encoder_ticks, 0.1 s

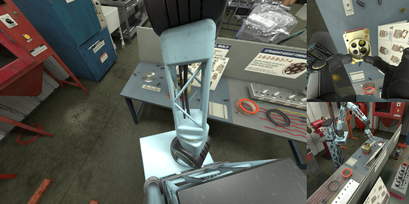R joints -39 20 -64 118 22 52 8, 573 -150 1070, 4 -4 -100, 71 -70 5, 28, tips 0 -27 158, 30 125 157, 0 25 160, -30 124 157. Torso joints 476. Base. Camera 10 188 1615, 54 -12 -83, -22 -98 0
1609,2277,1322,3390,2293,2639,2136,28,0,-27,158,30,125,157,0,25,160,-30,124,157,476,0,0,2048

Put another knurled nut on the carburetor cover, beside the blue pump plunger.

1639,2325,1390,3348,2337,2641,2079,29,0,-27,158,30,124,157,0,25,160,-30,125,157,475,0,0,2048
